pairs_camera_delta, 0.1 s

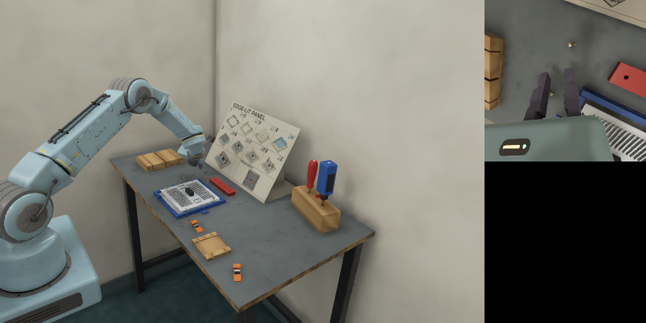R -176 17 1414, 2 54 84, 91 33 -24, 22. Base. Camera 1481, 4 -90 -43

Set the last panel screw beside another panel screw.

position x=+13 y=+1 z=+5 rotation rx=-4.5 ry=+5.8 rz=-2.1 | base forward=+0 left=+0 turn_left=+0.0
